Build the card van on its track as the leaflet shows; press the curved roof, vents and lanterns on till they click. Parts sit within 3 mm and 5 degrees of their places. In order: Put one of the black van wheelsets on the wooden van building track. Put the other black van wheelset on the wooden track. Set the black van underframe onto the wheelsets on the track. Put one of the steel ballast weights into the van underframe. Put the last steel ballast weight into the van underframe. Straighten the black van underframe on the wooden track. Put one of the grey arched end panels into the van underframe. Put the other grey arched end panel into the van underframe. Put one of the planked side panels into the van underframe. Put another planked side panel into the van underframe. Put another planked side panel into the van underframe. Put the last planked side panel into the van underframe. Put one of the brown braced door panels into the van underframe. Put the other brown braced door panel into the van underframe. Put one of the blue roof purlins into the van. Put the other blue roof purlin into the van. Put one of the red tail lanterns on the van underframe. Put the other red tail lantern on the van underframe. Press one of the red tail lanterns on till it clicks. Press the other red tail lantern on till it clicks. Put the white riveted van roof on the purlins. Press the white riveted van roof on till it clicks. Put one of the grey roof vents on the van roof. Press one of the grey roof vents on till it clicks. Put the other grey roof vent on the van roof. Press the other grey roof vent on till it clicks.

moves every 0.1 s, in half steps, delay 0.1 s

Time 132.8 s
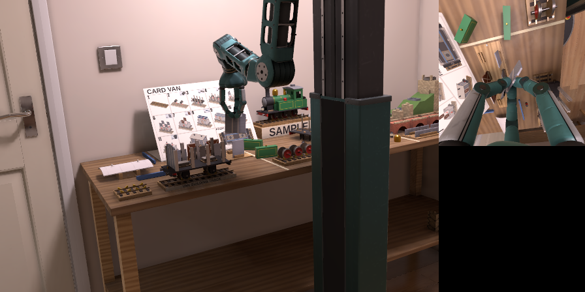C513 R510562641500600500472500404003t500490654i508505653m491505653e539522570

hold
hold
B503500501
B513500506
B526500513
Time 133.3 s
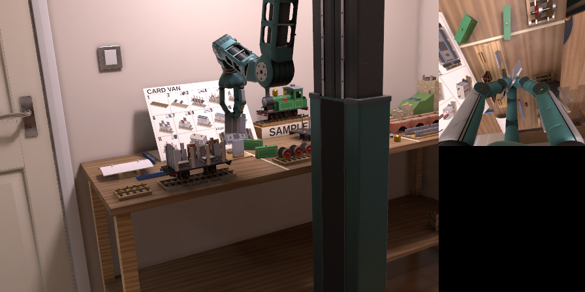C513 R509562640500600500472500404003t500490654i508505653m491505653e537522569

B540501519
B551501524
R490500494 B559501527
B563502529
B564502531
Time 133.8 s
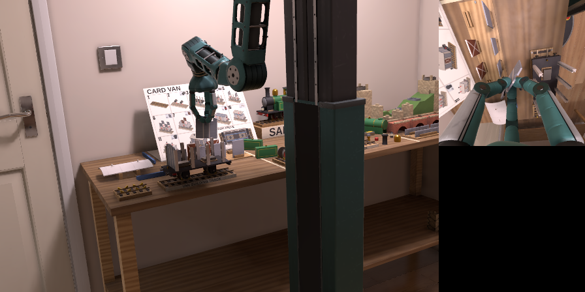C513 R477562623500600500481500402003t500490654i508505653m491505653e513522555

B561502529
B554501524
B545501520
B533501515
B520501510
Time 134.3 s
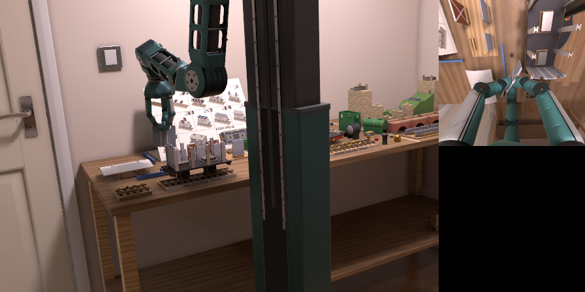C513 R448562603501600500490500401003t500490654i508505653m491505653e490522539

B507500499
B500500484
B498500466
R504500504500502502500 B500500454
B500500454
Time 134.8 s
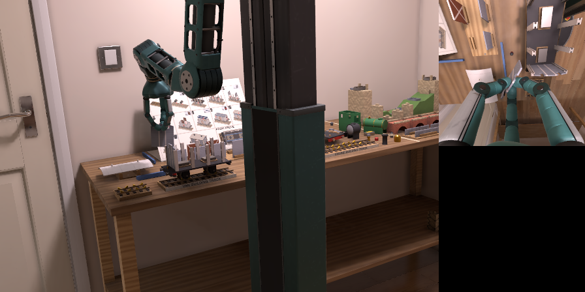C513 R454562608500600500482500402003t500490654i508505653m491505653e489522540

R496500498 B500500468
hold
R502498498
hold
hold
